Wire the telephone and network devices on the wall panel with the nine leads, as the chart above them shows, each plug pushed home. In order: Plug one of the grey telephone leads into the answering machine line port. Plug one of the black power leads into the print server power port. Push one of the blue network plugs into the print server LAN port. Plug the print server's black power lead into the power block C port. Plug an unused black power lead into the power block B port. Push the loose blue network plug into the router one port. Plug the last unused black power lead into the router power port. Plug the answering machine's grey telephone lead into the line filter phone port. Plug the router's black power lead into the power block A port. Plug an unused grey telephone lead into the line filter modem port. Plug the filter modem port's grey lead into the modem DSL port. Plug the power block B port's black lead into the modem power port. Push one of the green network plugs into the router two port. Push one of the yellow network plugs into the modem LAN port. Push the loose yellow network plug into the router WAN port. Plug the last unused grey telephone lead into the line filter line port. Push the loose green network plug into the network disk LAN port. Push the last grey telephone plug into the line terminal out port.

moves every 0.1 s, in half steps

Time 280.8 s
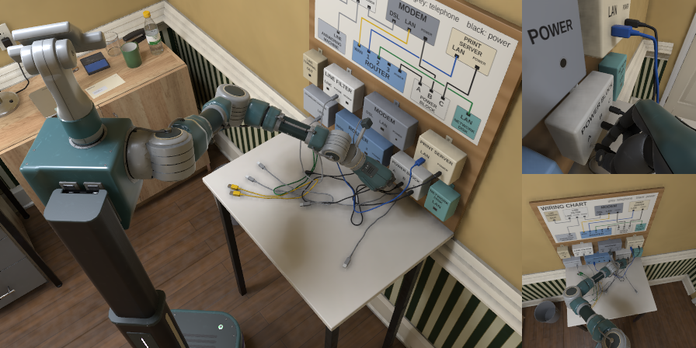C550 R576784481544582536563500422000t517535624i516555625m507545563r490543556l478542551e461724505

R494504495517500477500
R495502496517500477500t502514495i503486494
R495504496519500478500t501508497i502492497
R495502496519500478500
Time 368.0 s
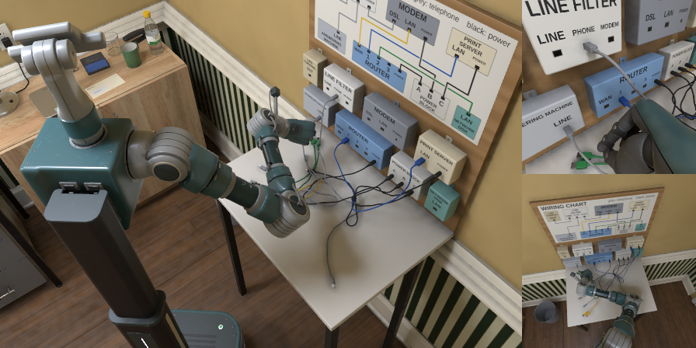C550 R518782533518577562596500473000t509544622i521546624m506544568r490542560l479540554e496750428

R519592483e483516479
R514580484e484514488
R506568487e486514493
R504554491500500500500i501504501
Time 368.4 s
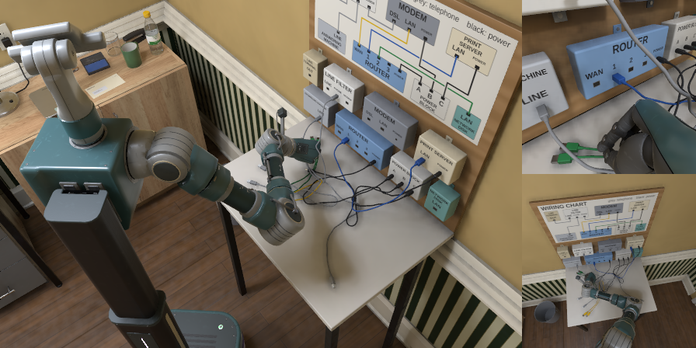C550 R522800530518576562596500473000t509544622i521546624m506544568r490542560l479540554e492753425

R501530494t502495501i501507502m500500502r500499502l500500502
Rt502488502i499514503m500499504r500500502
Rt503484502i498520502m500500506r499501503
Ri497518501m500500505r499500503l500500502
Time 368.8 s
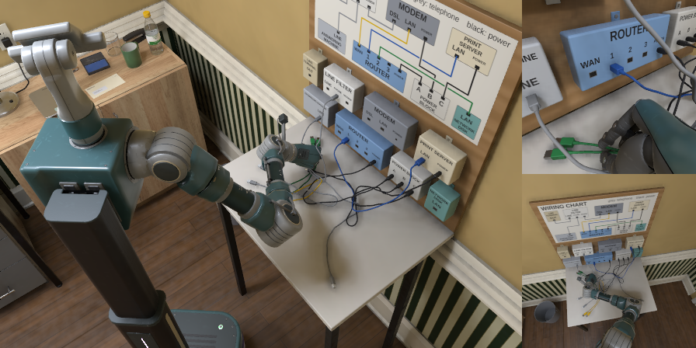C550 R522804529517577562596500473001t511534623i520556627m506543572r490542562l479540556e491754425

R498500499t502494501r500500502
Ri498504499m500500501l500500502
Ri498501500r500499501
Rt501500500i498499500
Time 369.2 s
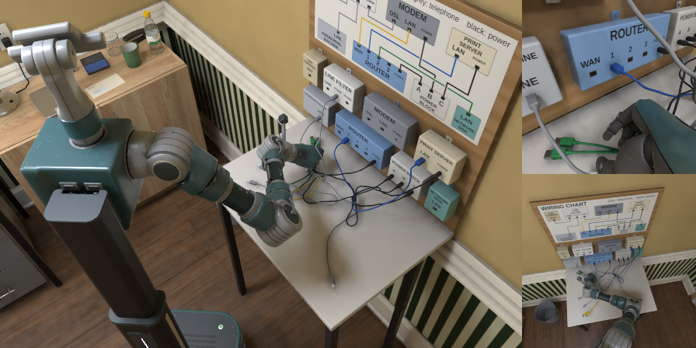C550 R522804529517577562596500473012t513528624i518566626m506544574r490542564l478540558e491755425

Rr500499501l500499501
Rt501501500r500499501
Ri499499499
Rt501501500r500500501l501500500
R496498498
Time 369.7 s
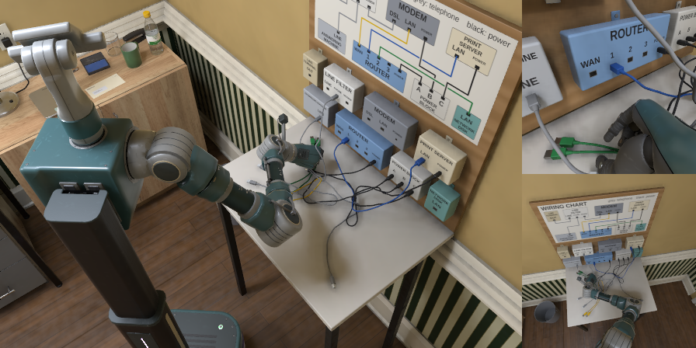C550 R522804529517577562596500473010t514529624i516564625m506544574r490540566l478539559e491755425

R488498497
R478502494
R474506494
R476510495
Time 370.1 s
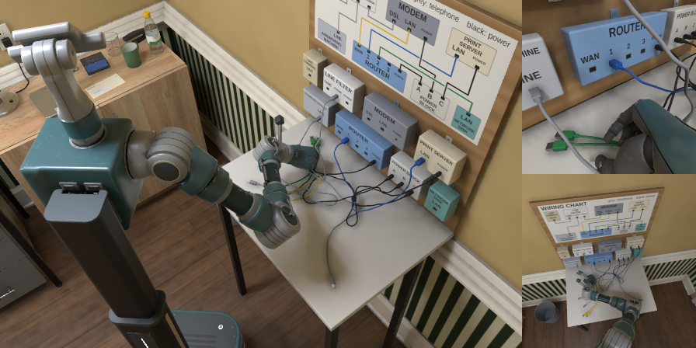C550 R519805529517577562596500473009t515530624i515564625m506544574r490540566l479539559e490756424

R484506497
hold
R496500498
hold
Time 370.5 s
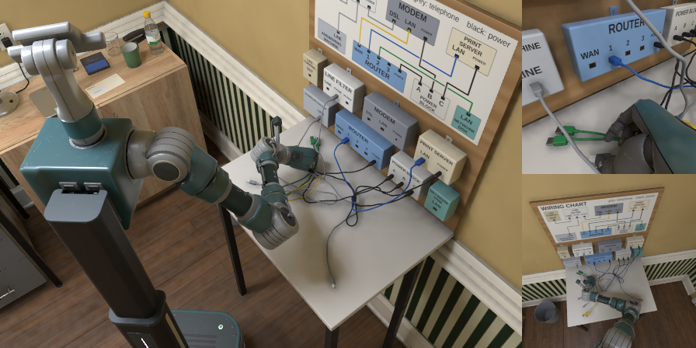C550 R517806529517577562596500473009t516530624i515564625m506544574r490540566l479539559e489757424

R496498498500498500500t499499500
R496498498496484498500
R499498497492470498500t499498501
R501498498489462499500e545454479
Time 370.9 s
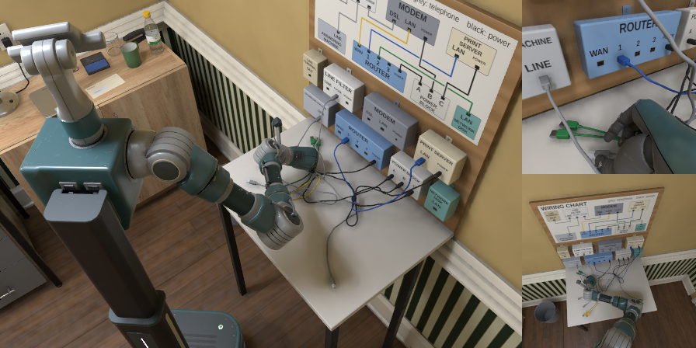C550 R517806529509579561599499486010t515529624i515564625m506544574r490540566l479539559e492754422

R500498500491462500500
R497498501494460499500t499499500
R496500498496460500500e543448485
R498500499497460501500
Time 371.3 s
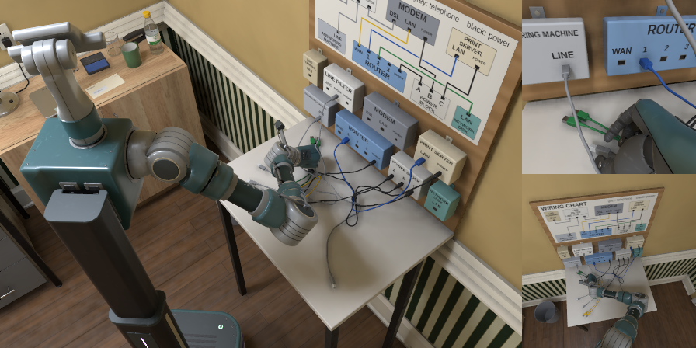C550 R516806529492582557599499515011t515528625i515564625m506544574r490540566l479539559e501744419

R501502498499462502500t499500500
R500506500500472500500
R498514499500484500500
R496514498
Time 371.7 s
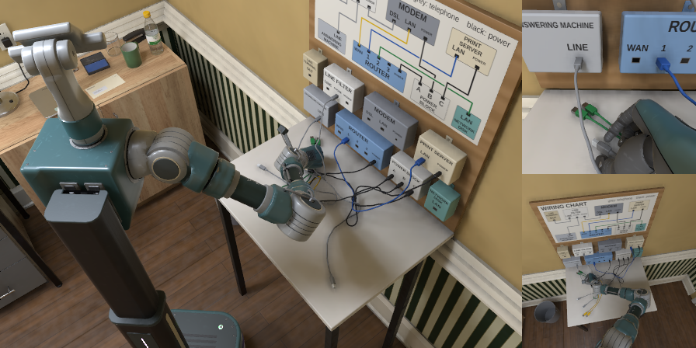C550 R516808529482582554595500531010t515529625i515564625m506544574r490540566l479539559e505738418

R498512499
R498510499
R498508499t500500499
hold
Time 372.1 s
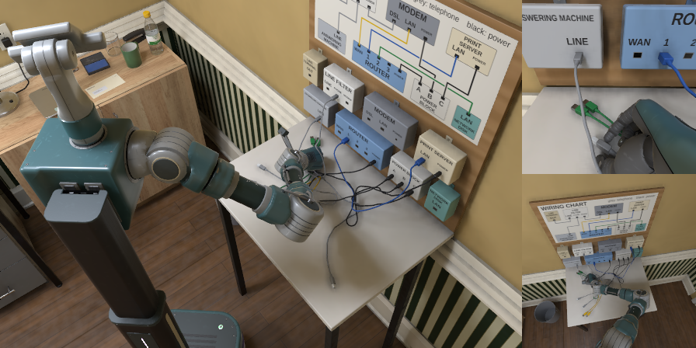C550 R516810529482582554595500532010t515529625i515564625m506544574r490540566l479539559e504739419

hold
hold
hold
R497504496t499500500i500499500
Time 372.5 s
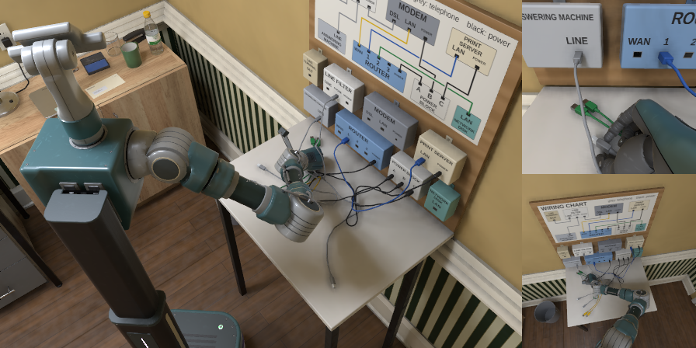C550 R516811529482582554595500532009t516530624i515564625m506544574r490540566l479539559e504739419

R497506496t500507498i501493498m500500498r500500498l500500499
Rt500513496i502487496m500500497r500500497l500500497
Rt500514496i502486495m500500497
Rt499506499i501494499m500500497r500500497
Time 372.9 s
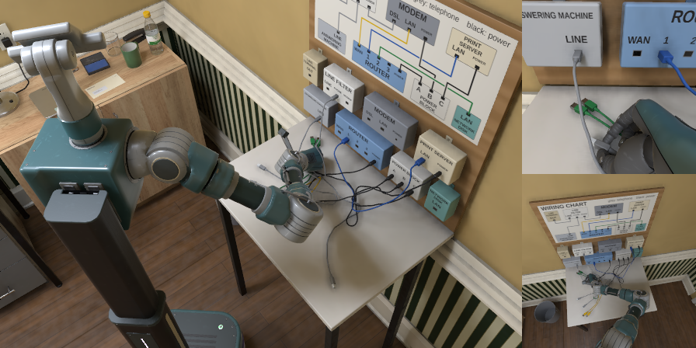C550 R516811529482582554595500532000t517537622i517557623m506544572r490540563l479540557e504740418

Rt499504499i500496499m500500497r500500497l501501498
Rt499502500i500497500m500500497l501501498
Rt499501500i500498500m500500497r500500497l501501498
Rt499500500i500500501m500500497l500500498
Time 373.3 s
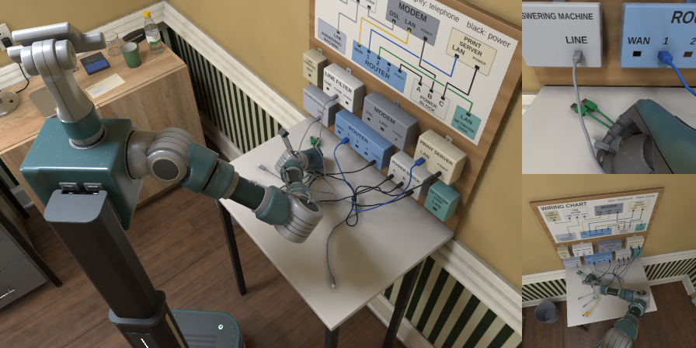C550 R516811529482582554595500532000t517536623i516558624m507544568r490540560l479541554e504740418

Rt499500501m500500497r500501498
Rt498499501i499501501m500500499
Rm500500501r500501501l500500501
Rm500500503r500500502l500500502
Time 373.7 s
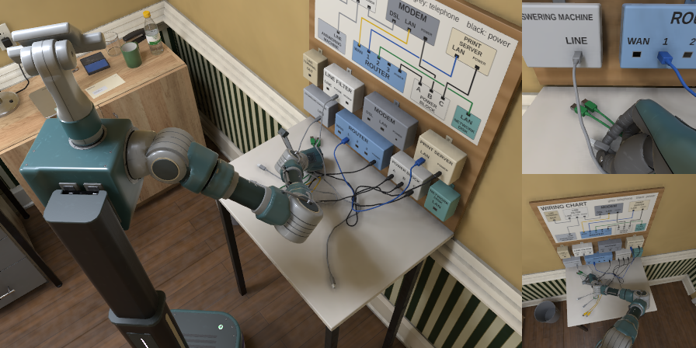C550 R516811529482582555595500532001t517535624i516558625m507544567r490541560l479540554e504740418

Rm500500503r500500503l500499503
R496500498503500495500m500500503
R496498498503500493500t499502500i500498500m500500503r500500502l501499502
R496498498503500495500t499508498i501492497m500500501l501500500
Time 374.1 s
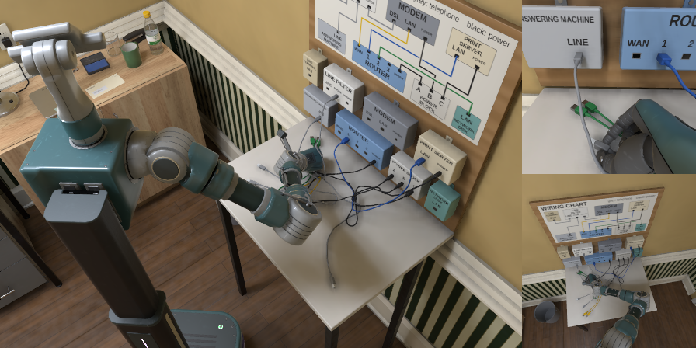C550 R516811529484582556595496532001t517535624i516559625m507544571r490541562l479539557e503741418

Rt500514495i503485494m500500498r500501498l500501498
Rt500515495i503485494r500500497l500500498
Rt500510497i502491497m500500497l500501498
R498500499t499506499i500495499m500500497r500500497l501501498
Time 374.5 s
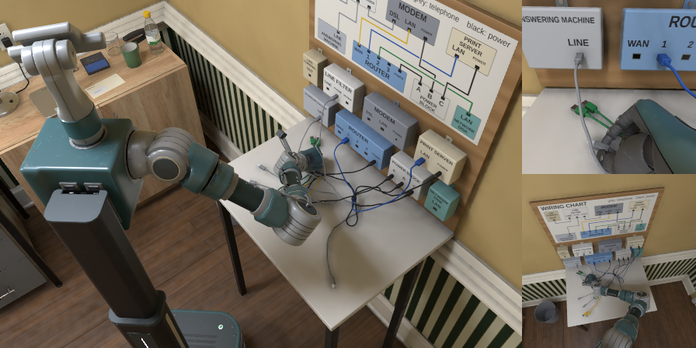C550 R516811529485582556595496532000t516537624i517557625m507544568r490541560l479540555e502741417

R498498499m500500497l501501498
R500490500i500494498m500500497l500501498
R502478501t499508498i501492498m500500497r499501498l500501498e514480502
R506464501t500507498m500501498e522468504
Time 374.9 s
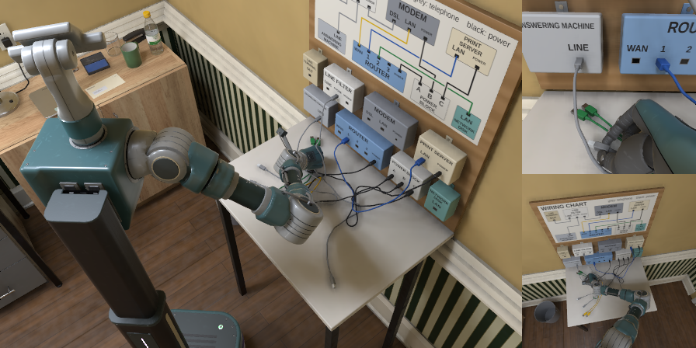C550 R517808529485581556595496532000t515537624i516557625m507544564r490542557l479542552e504740417

R508454502500504500500
R506450501497516501500t501508498r500501499
R500452500497528501500r500501500
R494460499497532501500i502491497
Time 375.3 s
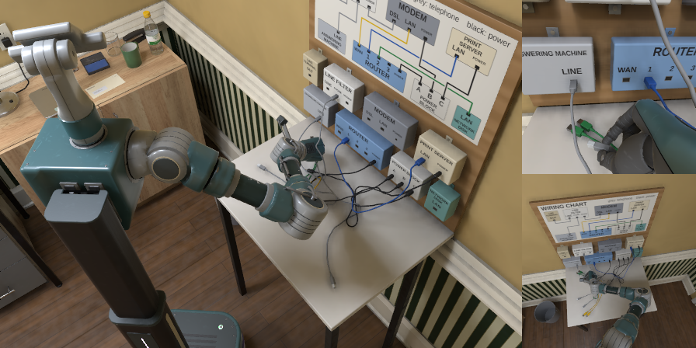C550 R519799529490582556598497522000t515537624i516557626m507545563r490543556l478542551e506736418

R492466498496534503500t501510497i502490497
R492468498498534504500t501512496i502488496r500500499e488524521
R488470497501534503500t502514495i502486495m500500499e485526522
R487470494502534501500t502515495i502485494e481528522
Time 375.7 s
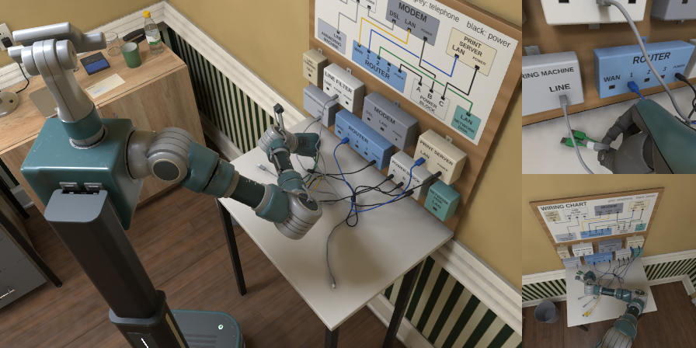C550 R518793529502583556600499497000t515537624i516557626m507545563r490543556l479542551e503741422

R486468493502532501500t503517494i503483493e481528522
R486466493502526501500e487520518
R486470493502518501500
R491480496t502513496i500487495
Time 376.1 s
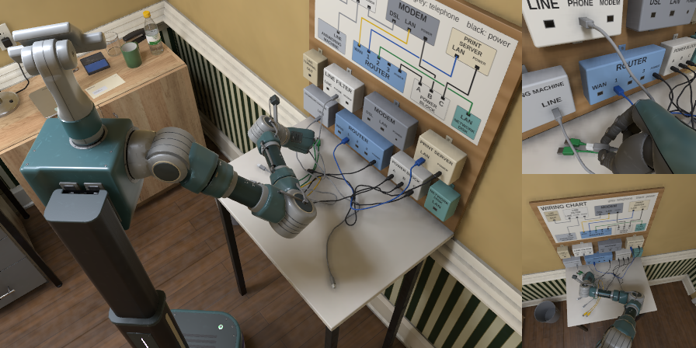C550 R516786528513582556598500479000t514538624i518557626m507545563r490542556l479542551e500745425

Rt502508498i499492497r500501499l500500499
R498498499500500500500t503507498i499493497r500501500
Rm500500501l500500501
Rr500500501l500500501
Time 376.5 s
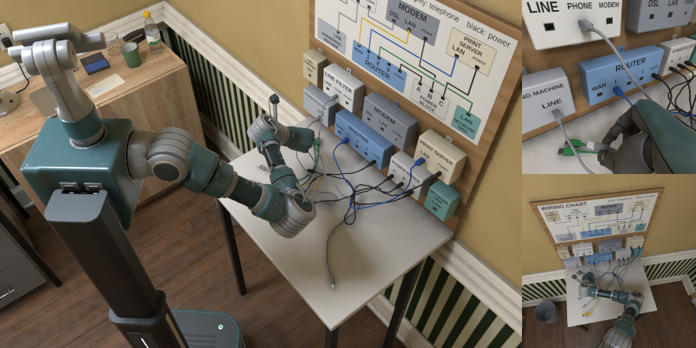C550 R515785528513582556597500478000t515537624i516557625m507545563r490543556l478542551e500746426

hold
hold
hold
hold
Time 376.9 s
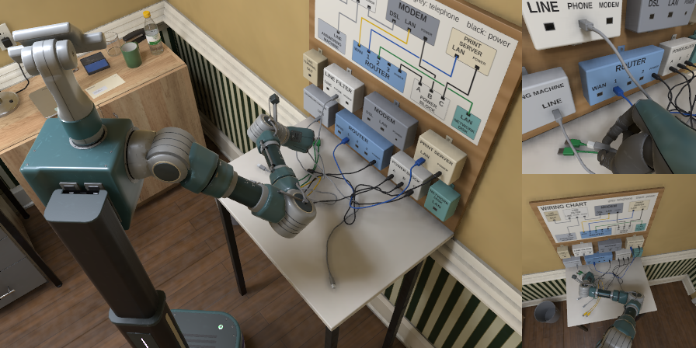C550 R515786528513582556597500478000t515537624i516558625m507545563r490543557l478542551e500746426

hold
hold
R494480495
R488458488
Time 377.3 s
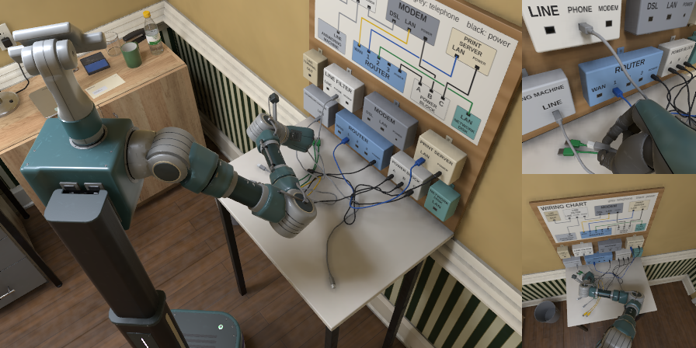C550 R515784528513582556597500478000t515537624i516558625m507545563r490543557l478542551e500745426

R484436483502502501500
R481428480505506504500e515478492
R483436479513512510500t503509497i502490497
R489448481521518517500t503511496i502488496r500500499
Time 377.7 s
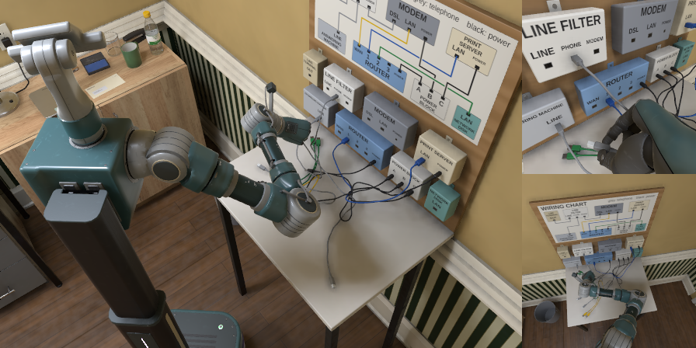C550 R512771524513580559596504473000t515537624i516558625m507545563r490543557l478542551e503742424

R492458483524522520500t503513496i502487496
R495462482523522522500t502507498i501492498m500500499
R497466483525522523500
R499468484525522523500e482520483
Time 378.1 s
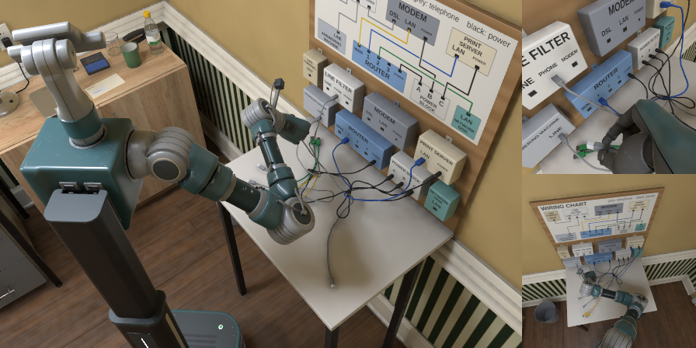C550 R511762521511569571587528460000t515538624i516558626m507545563r490543556l478542551e499746421

R501470483525520523500i501491497m500500501e481520484
R503472484524518524500e476522484
R503474484523516526500e474524485
R504474482523516526500e473524487
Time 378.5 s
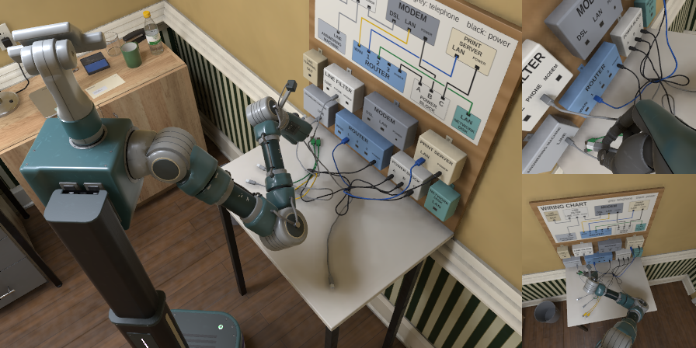C550 R513756518509558581575550456000t515537624i516558626m507545564r490543556l478542551e494751418

R506476483523516526500e470526488
R509478485523516526500e468526492
R513480486523514526500e469524494
R516482485524514529500e470524497
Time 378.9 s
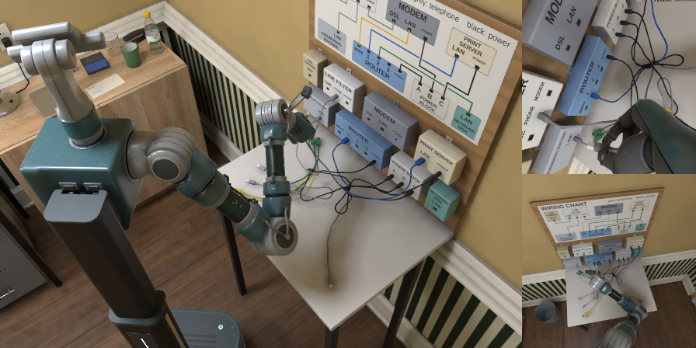C550 R515751516508545589558570459000t515537624i516558626m507545564r490543556l478542551e488756416

R519484487524512529500
R521486488524510529500
R523488489524510529500
R525490490523510531500
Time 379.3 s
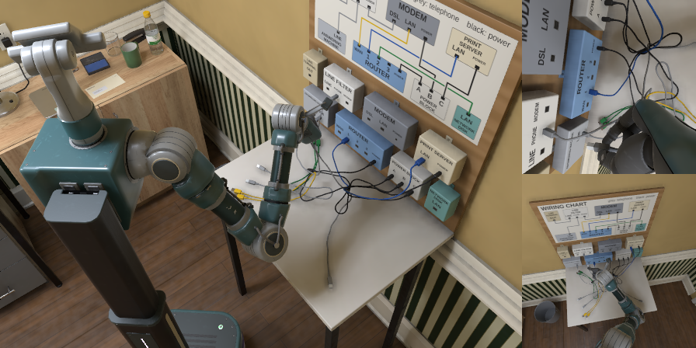C550 R520748514507531595538587468000t515537624i516558626m507545564r490543556l478542551e482761417

R526494492521508530500
R529494496521506530500
R529496500523504531500
R531500504523504531500e494506522
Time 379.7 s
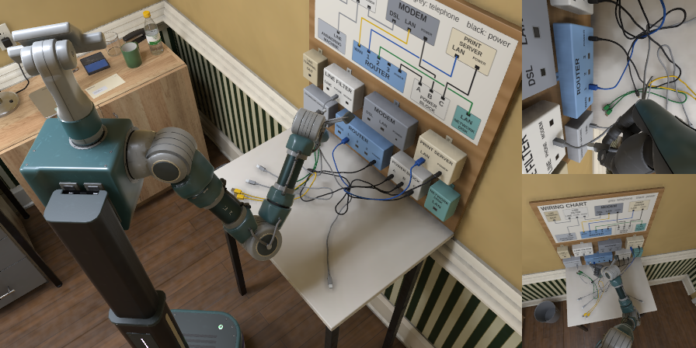C550 R527747514505517598516597482000t515537624i516558626m507545564r490543556l478542551e478764421

R532504511522504533500t503508498i502490497e498504523
R532506517522502533500t503507498i501491497
R530510521520502527500
R529510523516500523500
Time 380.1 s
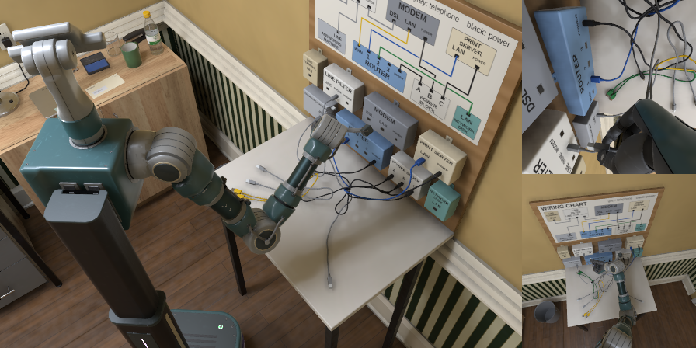C550 R533748517505505600496600495000t515537624i516558626m507545564r490543556l478542551e477765427

R529508523511500514500
R532506522506500507500t501508498
R525504518
R518500513
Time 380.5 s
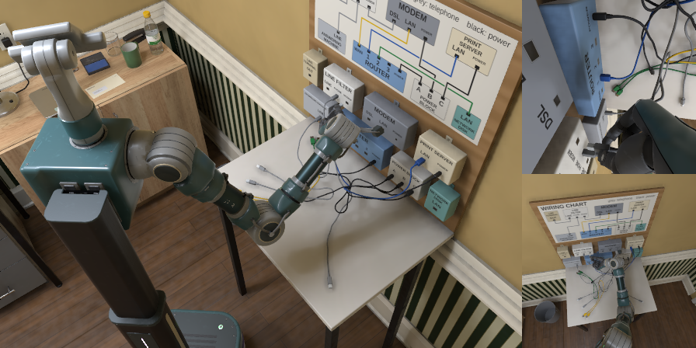C550 R540750522504500600489599500000t514537624i516558626m507545564r490543556l478542551e480763432

R508500506
hold
hold
hold
